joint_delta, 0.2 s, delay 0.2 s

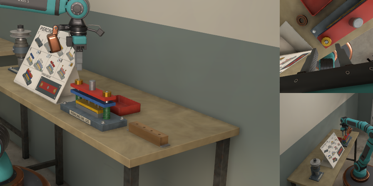R joints 44 -23 120 0 84 167, 318 -250 183, 0 0 -100, -52 -85 0, 45. Base. Camera -795 -1626 590, 70 66 -28, 69 -72 3

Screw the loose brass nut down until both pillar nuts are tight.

R501503429500568499500 B500500500
